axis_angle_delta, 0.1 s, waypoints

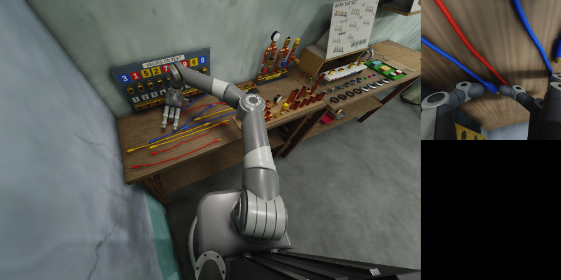R 678 311 7, -9 31 -95, -99 8 12, 27, tips 0 -26 157, 30 123 159, 0 24 160, -30 124 157. Base. Camera 10 148 692, 56 -6 -83, -11 -99 0

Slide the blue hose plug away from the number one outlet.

position: -0.4 0.3 2.3; rotation: 0.11 0.80 -0.59 1.0; gripper: 2.9; thumb: 0.0 -0.2 0.2; index: 0.0 0.2 -0.2; middle: 0.0 0.1 0.0; ring: 0.0 0.0 0.0
